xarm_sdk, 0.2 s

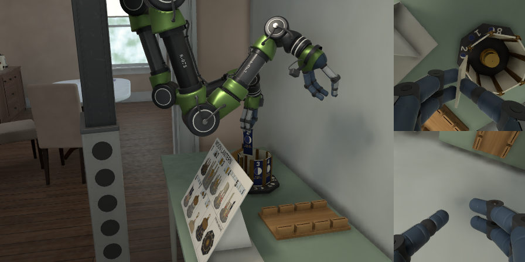R 541 -343 480, 48 -13 -87, -20 95 -25, 24, tips 0 -21 145, 12 20 147, -12 20 147. L 464 37 272, -17 0 -99, 80 58 -13, 0, tips 0 8 144, 12 -7 146, -12 -7 146. Base. Camera -138 -1228 682, 28 92 -29, 95 -30 -2
right.set_servo_cartesian([540.6, -342.9, 479.5, -164.0, 25.4, -161.4])
right.set_gripper_position(160)
right.move_thumb(0.0, -21.0, 145.0)
right.move_index(11.5, 19.9, 146.5)
right.move_middle(-11.5, 19.8, 146.5)
left.set_servo_cartesian([464.0, 36.6, 272.0, -172.2, -5.9, 125.3])
left.set_gripper_position(0)
left.move_thumb(0.0, 7.5, 144.5)
left.move_index(11.5, -7.3, 146.3)
left.move_middle(-11.5, -7.3, 146.3)
base.move(0.0, 0.0, 0.0)

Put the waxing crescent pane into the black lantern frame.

right.set_servo_cartesian([540.5, -342.7, 479.7, -164.1, 25.4, -161.4])
right.move_thumb(0.0, -21.5, 144.9)
right.move_index(11.5, 19.6, 146.4)
right.move_middle(-11.5, 20.0, 146.5)
left.set_servo_cartesian([462.9, 43.3, 270.0, -173.6, -7.0, 121.8])
left.move_thumb(0.0, -5.1, 138.4)
left.move_index(11.5, 2.5, 142.0)
left.move_middle(-11.5, 2.5, 142.0)
base.move(0.1, -0.2, 0.0)
